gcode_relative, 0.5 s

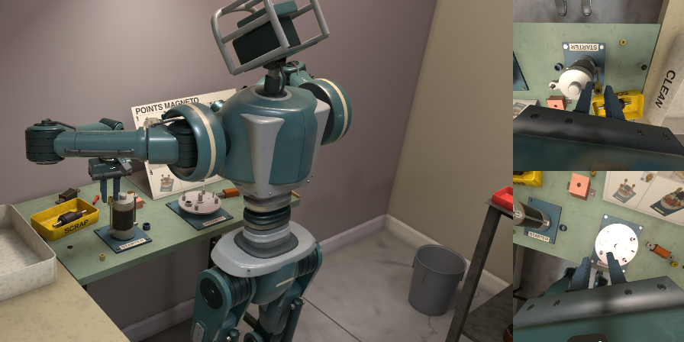R 358 -46 1008, 25 15 -96, 51 -86 0, 30. L 390 239 971, 0 0 -100, 20 98 0, 22. Base. Camera -1000 973 1891, 65 -61 -46, -64 -76 11

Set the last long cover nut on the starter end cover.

T2 G91 G1 X-8.4 Y7.0 Z40.8 A0.0 B-0.1 C1.0 S22.4
